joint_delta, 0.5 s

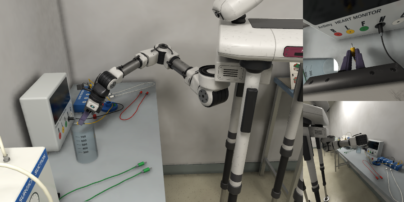R joints 46 106 -91 112 79 -54 57, 803 159 87, 52 31 -80, 35 -93 -13, 11. Torso joints 570. Base. Camera 254 1060 688, 21 -87 -45, -97 -23 -2

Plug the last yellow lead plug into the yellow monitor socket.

R422480479402542457519489
